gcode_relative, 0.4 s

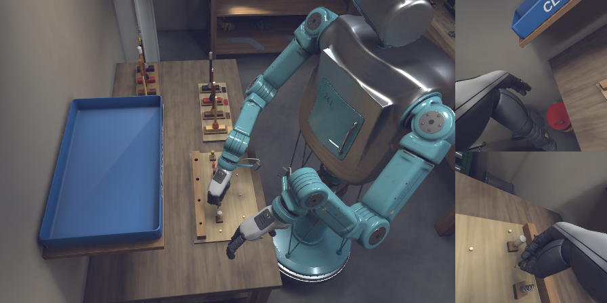R 501 -21 63, -1 0 -100, 89 46 -1, 0, tips 16 38 124, 24 54 125, 6 51 125. L 537 247 292, 0 0 -100, -100 0 0, 96, tips 15 12 123, 21 -106 124, 4 -106 125. Base. Camera 782 552 1104, -30 -56 -77, -90 43 4

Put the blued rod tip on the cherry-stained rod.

T1 G91 G1 X-6.7 Y-16.5 Z32.0 A0.0 B0.0 C2.6 S0.0
